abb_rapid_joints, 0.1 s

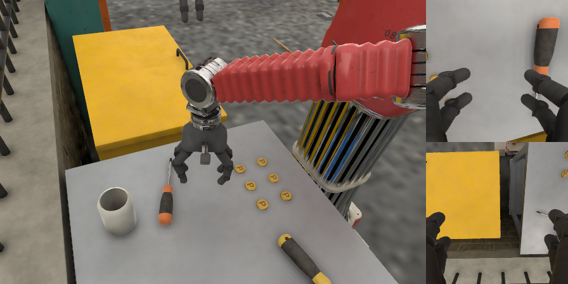R joints 117 41 -92 91 108 -103 -38, 521 -224 337, 0 0 -100, 0 100 0, 126, tips 18 -74 147, 18 74 147, -18 74 147, -18 -74 147. L joints 107 15 -123 78 -73 67 33, 584 94 80, 2 6 -100, 92 -40 0, 68, tips 18 42 147, 18 -42 147, -18 -42 147, -18 42 147. Torso joints 412. Camera 760 473 600, -32 -63 -71, -91 40 6
T_ROB_R: MoveAbsJ [117.3,41.4,-91.7,91.3,108.0,-103.1,-38.4], vmax, fine, tool0;
T_ROB_R: g_MoveTo 126.1;
T_ROB_R: Set_thumb [18.4,-73.8,146.7];
T_ROB_R: Set_index [18.4,73.6,146.7];
T_ROB_R: Set_middle [-18.4,73.6,146.7];
T_ROB_R: Set_ring [-18.4,-73.6,146.7];
T_ROB_L: MoveAbsJ [107.5,15.0,-122.8,78.0,-72.7,67.3,32.7], vmax, fine, tool0;
T_ROB_L: g_MoveTo 67.7;
T_ROB_L: Set_thumb [18.4,41.8,146.6];
T_ROB_L: Set_index [18.4,-41.9,146.9];
T_ROB_L: Set_middle [-18.4,-41.9,146.9];
T_ROB_L: Set_ring [-18.4,41.7,146.5];
Set_torso [412.4];

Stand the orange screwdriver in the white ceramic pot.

T_ROB_R: MoveAbsJ [117.2,41.4,-91.7,91.2,108.0,-103.1,-38.4], vmax, fine, tool0;
T_ROB_L: MoveAbsJ [106.4,14.1,-122.1,73.1,-72.0,68.3,29.6], vmax, fine, tool0;
T_ROB_L: g_MoveTo 60.7;
T_ROB_L: Set_thumb [18.4,37.8,146.6];
T_ROB_L: Set_index [18.4,-36.9,146.9];
T_ROB_L: Set_middle [-18.4,-36.9,146.9];
T_ROB_L: Set_ring [-18.4,36.7,146.5];
